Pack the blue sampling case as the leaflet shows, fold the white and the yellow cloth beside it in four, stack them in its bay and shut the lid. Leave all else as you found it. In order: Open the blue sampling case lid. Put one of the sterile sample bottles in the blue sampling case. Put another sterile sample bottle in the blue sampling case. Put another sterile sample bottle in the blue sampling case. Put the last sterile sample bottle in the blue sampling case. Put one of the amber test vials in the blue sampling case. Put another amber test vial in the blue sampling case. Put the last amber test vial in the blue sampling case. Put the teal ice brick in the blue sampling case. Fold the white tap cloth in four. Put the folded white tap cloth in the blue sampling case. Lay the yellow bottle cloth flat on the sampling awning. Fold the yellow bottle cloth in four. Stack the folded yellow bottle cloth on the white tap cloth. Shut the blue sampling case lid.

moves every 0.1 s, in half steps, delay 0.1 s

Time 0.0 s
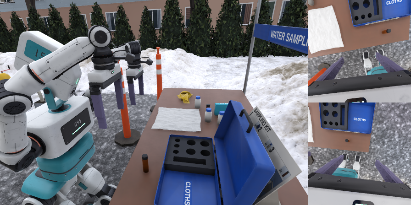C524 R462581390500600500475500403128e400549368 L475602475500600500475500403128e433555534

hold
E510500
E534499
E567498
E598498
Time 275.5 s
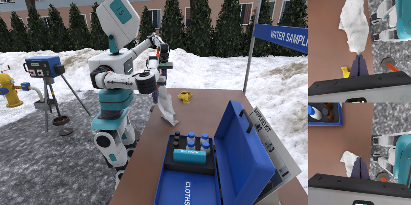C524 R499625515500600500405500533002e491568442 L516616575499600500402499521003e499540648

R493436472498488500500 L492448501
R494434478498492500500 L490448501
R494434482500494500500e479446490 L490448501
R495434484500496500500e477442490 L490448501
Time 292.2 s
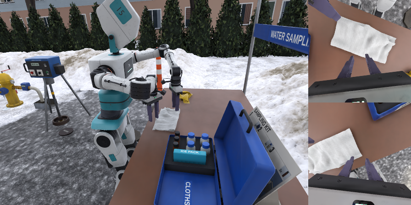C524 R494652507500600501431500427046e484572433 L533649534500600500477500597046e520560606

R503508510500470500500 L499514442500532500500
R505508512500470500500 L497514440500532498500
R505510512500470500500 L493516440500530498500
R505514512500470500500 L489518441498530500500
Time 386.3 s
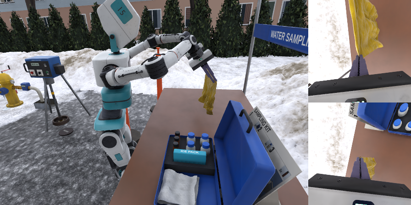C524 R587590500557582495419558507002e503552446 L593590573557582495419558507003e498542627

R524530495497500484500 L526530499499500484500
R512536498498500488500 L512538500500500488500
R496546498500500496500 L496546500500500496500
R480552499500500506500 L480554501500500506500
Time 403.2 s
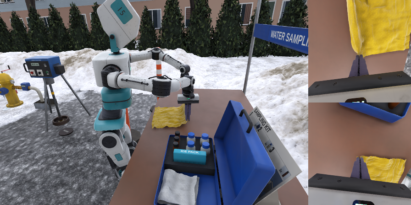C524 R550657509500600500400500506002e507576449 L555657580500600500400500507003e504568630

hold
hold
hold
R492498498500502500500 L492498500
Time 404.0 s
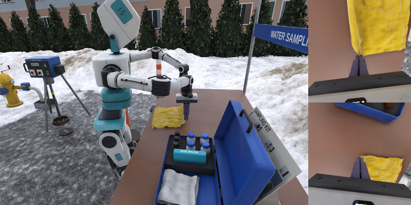C524 R546656509500600500400500507002e506575447 L552656580500600500400500507003e503566632

R456480498 L456478504
R454476500 L454478504
R454476502 L456476504e487474521
R454480504 L454480504
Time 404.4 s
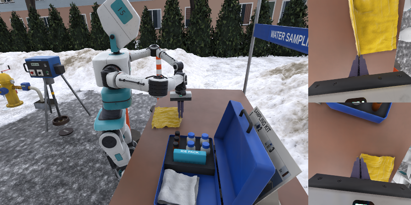C524 R537651509501600500400501508002e503573442 L543651581501600499400501508003e500562639

R454486502 L452486504
R452496502 L452496504
R450506502 L452506502
R450516502e494500492 L450516502
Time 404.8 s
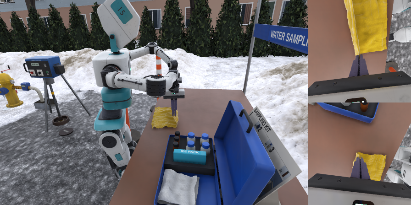C524 R527648510501600500400501508002e501572439 L532648582501600499400501508003e497558644

R454522504 L452522504
R456524504 L454524504e494498508
R456526502 L458526504e496500506
R458528502 L460528502
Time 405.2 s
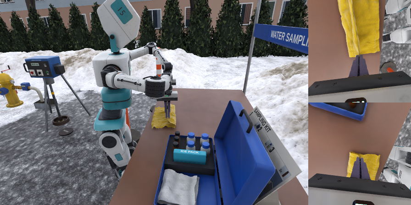C524 R516652511501600500400501508002e500573438 L522652582500600499400500508003e495558647

R460532502 L460532502
R462534504 L462534504
R464534503 L464534503
R468532501 L468532501
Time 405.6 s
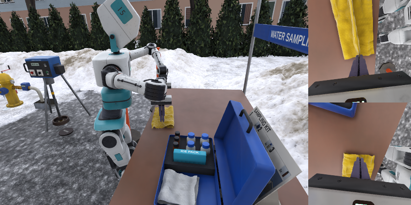C524 R507659511501600500400501508002e500577438 L513659583500600499400500508003e494561649

R474530501 L474530501
R480524501 L480522501
R486516501 L486516503
R492508500 L494508502
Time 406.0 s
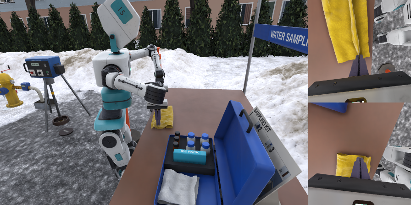C524 R501666511501600500400501508002e500581438 L507666583500600499400500508003e495565649

L498502500
hold
L500500500
R500500500500502500540 L500500500500500500540
R500500500500502500540 L500500500500500500540
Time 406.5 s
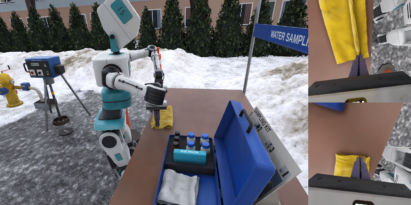C524 R500667511501600500400501508002e500582438 L506667583500600499400500508003e495565649

R500500500500500500540 L500500500500500500540
R500500500500500500540 L500500500500500500540
R500500500500500500537 L500500500500500500540
L500500500500500500540
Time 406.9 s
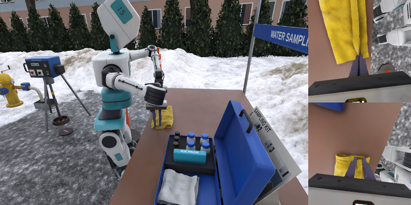C524 R500667511501600500400501509034e499582438 L506667583500600499400500508003e495565649

L500500500500500500540
L500500500500500500539
hold
hold
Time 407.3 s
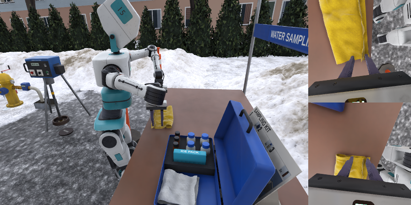C524 R500667511501600500400501509050e499582438 L506667583500600499400500508043e495565649

hold
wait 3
R490496498 L490496502
R480490499500498502500 L480490503502500500500
R480478501 L480480501
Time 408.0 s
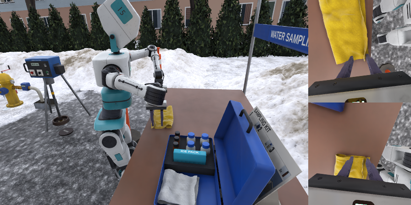C524 R499666511501600500400501509050e499582438 L505666583500600499400500508050e494565650

R488468500 L486470501
R496466500 L494464500e492474504
R504466500 L502464500e494472500
R510470498 L510470500
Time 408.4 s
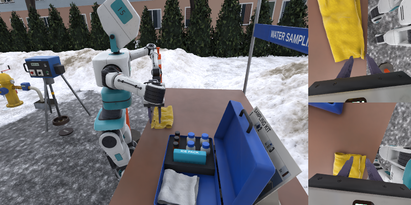C524 R497660511500600500400500508050e499579437 L502660583500600500400500508050e493561651

R512478500 L514478499
R508488500 L510488500
hold
hold
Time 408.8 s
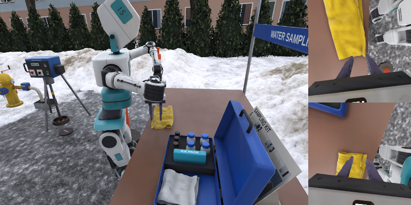C524 R498655511500600500400500508050e499576437 L504655583500600500400500508050e492558651

hold
R508508504500500500460 L504508496500502502460
R516514505500500502460 L508516492500502502460
R520522507500500504460 L512524492500500502460
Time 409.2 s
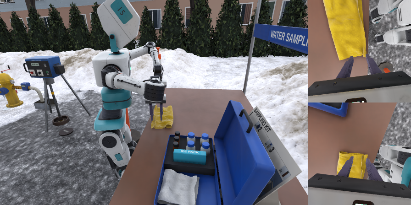C524 R500656512500600500400500508050e499576437 L505656583499600500400499509050e493558651

R520526507e508508512 L514528491500500504500
R516530505500500502473e508506512 L510532494500500504473
R510534504500500502500 L504534496
R504536502 L502534498
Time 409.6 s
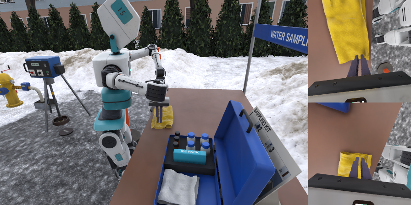C524 R504662513497600500400497508008e501578440 L507663581497600501400497509010e496563647

R500536500 L500534500
R500530500 L500530500
R500524500 L500522500
R500514500 L500512500
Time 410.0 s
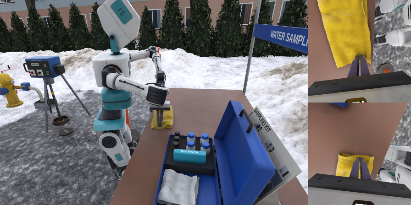C524 R504669513497600500400497508006e501582441 L507669581497600501400497508007e497567646

L500504500500500500497
hold
L500500500500500500508
R500500500500500500540 L500500500500500500540
R492500500500500500540 L492500502500500500540
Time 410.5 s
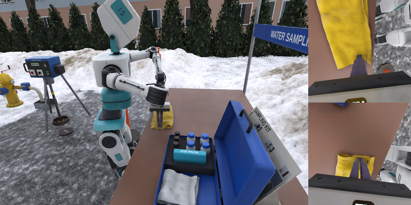C524 R504671513497600500400497508006e501583441 L507671581497600501400497508000e497568646

R480500503502502500540 L478500503500500502540e498492504
R470500503502502500540 L470498503498498502540
R466500503500500502540 L468498503498498500540
R478500501500500502539 L478500503500500500522
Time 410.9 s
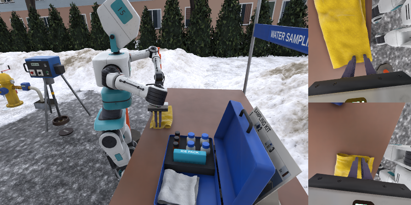C524 R500670514497600501400497509023e501583440 L503670581496600500400496508040e497567647

R492500500500500500500 L492500502
hold
hold
hold
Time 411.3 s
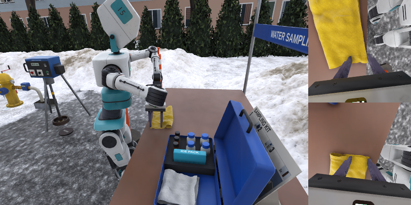C524 R497670514497600500400497508062e501584441 L500670582496600500400496508062e496567648

hold
R498476500 L500478498
R500452500 L500452496
R510440498500498500500 L506440490
R520438495 L509440482
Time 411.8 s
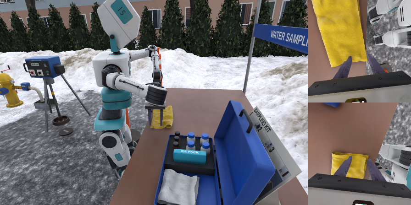C524 R497665514497600501400497508062e501581440 L500665581496600500400496508062e495564648

R530448491 L515448473
R536462491 L517460469
R524480493 L511478480
hold
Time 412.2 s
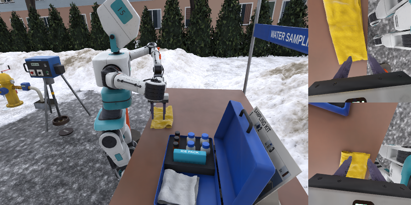C524 R503654512496600501400496507062e499575437 L503654576496600500400496508062e496559645

hold
hold
R500500500 L500502500
hold
L502502500
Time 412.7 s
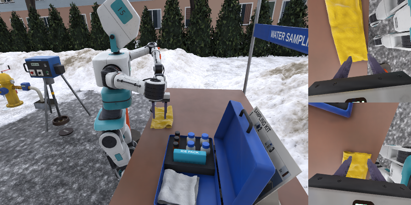C524 R504653512496600501400496508062e499575437 L504653575496600500400496508062e496559645

Le500492498
hold
L500500500
hold
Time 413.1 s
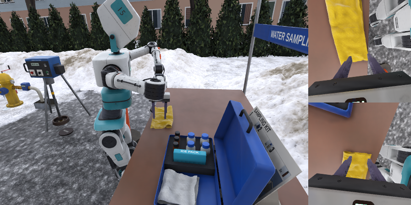C524 R504653512496600501400496508062e499575437 L504653575496600500400496508062e496558644

R500500500500500500484 L500500500500500498484
R498500500500496500500 L506498496500504498500
R496500500500492500500 L512496494500508500500
R494500498500486500500 L518494489500514500500
R494500498500482500500 L521492487500518500500
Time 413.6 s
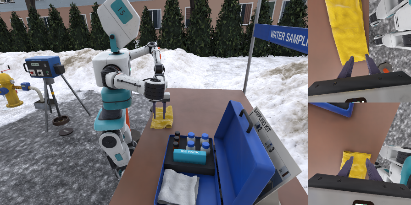C524 R504653512496600500400496504046e499575437 L505653575497600500401497511046e497558644

R492500498500478500500 L525490483500524498500
R490498498500474498500e500492498 L529490479500528498500
R490498498500470498500e500492498 L531492475500528498500
R490500500500470498500e502494500 L531492471498530498500
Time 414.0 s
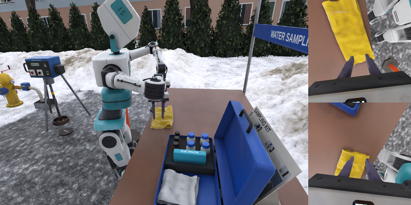C524 R502653511497600500401497488046e499574437 L511651571497600501404497528046e499557640

R488500500500470500500 L531494471498532498500
R490498500500470500500 L529494471500532498500
R490498502502470498500 L525494469500530498500
R490500502502468498500 L523496467500530498500
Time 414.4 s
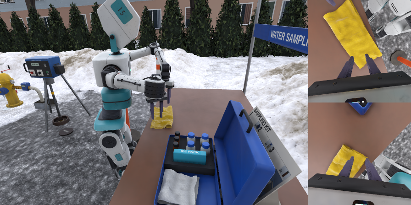C524 R499652511498600499406498465046e499573437 L517649564499600501414499551046e502559633

R490500500500470500500 L523498467500532498500
R490500502500470500500 L521498467498532498500e509500470
R492500502500470498500 L519500465498530498500
R492500502500470498500 L517500465500530498500
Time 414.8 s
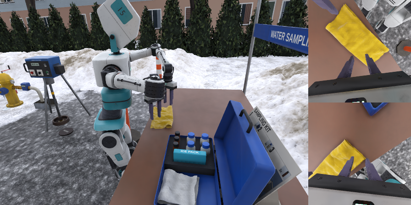C524 R497652512499600500418499443046e500573438 L522649557500600500429499570046e504560626

R492500502500470500500 L513502463500532498500
R492502502500468500500 L514502461500532500500
R492502504500468500500 L512504459500530500500
R490502506500470500500 L510506456498530500500
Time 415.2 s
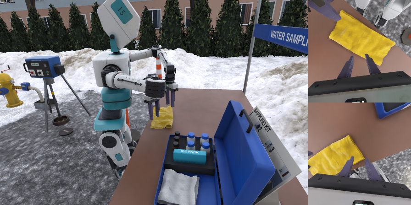C524 R496652512500600500431500428046e500573438 L525649550500600501445500584046e506562618

R490504508500470500500 L510508454498532498500
R492506508500470500500 L508510454500532498500
R494506508500470500500e508496510 L504512450500530500500e502510448
R494508508500470500500e509496514 L502512448500530500500
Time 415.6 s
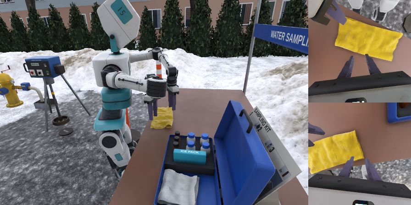C524 R494653514500600500453500412046e502574441 L528651539500600500470500595046e507565609

R496510510500470500500 L498514448500532498500
R498512510500470500500 L492518446498530498500
R500514512500470500500 L488526442498526500500
R502518512500474500500 L484534441500522500500
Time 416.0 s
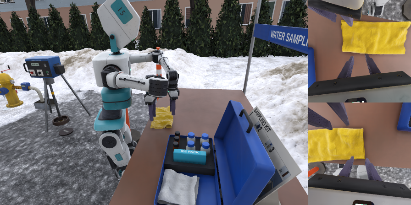C524 R493656516500600499475499403046e504574443 L527654527500600500493500600046e507569597

R504532508500480500500 L484540451500516500500
R504546506500486500500 L489544468500512498500
R504544504 L495540486498508498500e495516484
R502532502502498500500 L498530496
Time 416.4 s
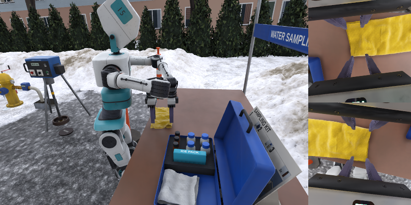C524 R494663518500600499491499400046e506578447 L524663517500600501507499600046e505576586

R500516500 L500516500
L500506500
hold
hold
